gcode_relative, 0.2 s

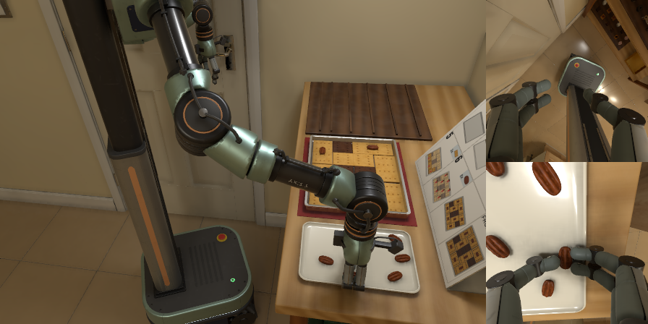R 348 -631 9, 0 0 -100, -43 -90 1, 12, tips 0 -17 129, 12 12 130, -12 12 130. L 199 244 97, 0 0 -100, 34 -94 0, 45, tips 0 32 145, 12 -30 146, -12 -30 146. Base. Camera 50 -1064 728, 15 77 -62, 97 -23 -6

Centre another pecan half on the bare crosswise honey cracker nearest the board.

T1 G91 G1 X0.3 Y-0.3 Z4.6 A0.0 B0.0 C0.0 S10.0
T2 G91 G1 X0.0 Y0.0 Z0.0 A0.0 B0.0 C0.0 S46.1
